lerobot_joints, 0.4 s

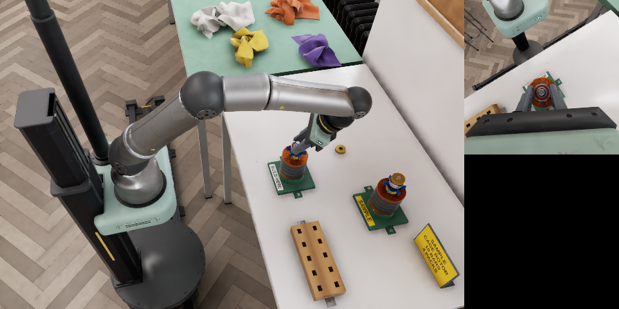R joints 34 35 32 79 -5 98 26, 508 -90 158, -44 24 -87, 49 87 0, 34. Torso joints 440. Base. Camera 176 -701 976, 14 60 -79, 97 -23 0
{"j1.pos": 34.5, "j2.pos": 35.1, "j3.pos": 31.7, "j4.pos": 78.7, "j5.pos": -5.1, "j6.pos": 98.3, "j7.pos": 26.2, "grip.pos": 31, "t1.pos": 440.1, "forward.pos": 0.0, "left.pos": 0.0, "turn_left.pos": 0.0}

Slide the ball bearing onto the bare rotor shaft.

{"j1.pos": 34.5, "j2.pos": 35.2, "j3.pos": 31.6, "j4.pos": 78.8, "j5.pos": -5.1, "j6.pos": 98.2, "j7.pos": 26.2, "grip.pos": 45, "t1.pos": 440.1, "forward.pos": 0.0, "left.pos": 0.1, "turn_left.pos": 0.0}
